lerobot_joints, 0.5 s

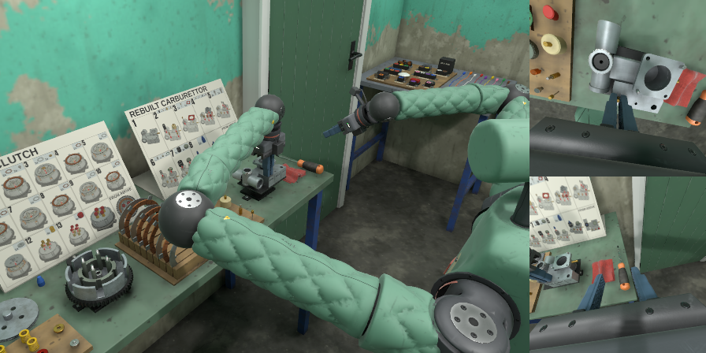R joints 133 74 -116 136 61 -69 -111, 666 -342 1016, 79 -1 -62, -1 -100 0, 48. L joints 101 17 -88 93 -80 94 -104, 751 -109 935, 0 0 -100, 0 -100 0, 5. Torso joints 452. Base. Camera 49 835 1626, 52 -68 -52, -79 -61 2
{"right_j1.pos": 132.6, "right_j2.pos": 73.8, "right_j3.pos": -115.6, "right_j4.pos": 136.4, "right_j5.pos": 61.1, "right_j6.pos": -69.3, "right_j7.pos": -110.9, "right_grip.pos": 44, "left_j1.pos": 100.6, "left_j2.pos": 17.5, "left_j3.pos": -87.7, "left_j4.pos": 93.0, "left_j5.pos": -79.8, "left_j6.pos": 94.4, "left_j7.pos": -103.9, "left_grip.pos": 5, "t1.pos": 451.8, "forward.pos": 0.0, "left.pos": 0.0, "turn_left.pos": 0.0}

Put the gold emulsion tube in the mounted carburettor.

{"right_j1.pos": 132.6, "right_j2.pos": 73.8, "right_j3.pos": -115.6, "right_j4.pos": 136.3, "right_j5.pos": 61.1, "right_j6.pos": -69.2, "right_j7.pos": -110.9, "right_grip.pos": 44, "left_j1.pos": 100.7, "left_j2.pos": 17.5, "left_j3.pos": -87.8, "left_j4.pos": 93.2, "left_j5.pos": -80.1, "left_j6.pos": 94.4, "left_j7.pos": -103.8, "left_grip.pos": 19, "t1.pos": 451.8, "forward.pos": 0.0, "left.pos": 0.0, "turn_left.pos": 0.0}
